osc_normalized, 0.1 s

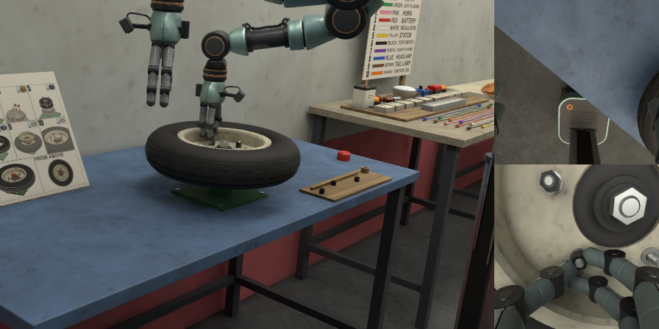R 555 -327 135, 0 0 -100, 33 94 0, 0, tips 0 -7 145, 12 14 147, -12 -2 142. L 637 90 315, 0 0 -100, 0 -100 0, 126, tips 0 75 145, 12 -74 147, -12 -74 147. Base. Camera 506 1303 528, -3 -96 -27, -100 1 9

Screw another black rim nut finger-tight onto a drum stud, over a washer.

[0.000, 0.000, 0.000, 0.000, 0.000, 0.000, 1.00, 0.000, 0.000, 0.000, 0.000, 0.000, 0.000, 0.000, 0.000, 0.000, 0.000, 0.000, 0.000, 0.000, 0.000, 0.000, -1.00, 0.000, 0.000, 0.000, 0.000, 0.000, 0.000, 0.000, 0.000, 0.000, 0.000, 0.000, 0.000]
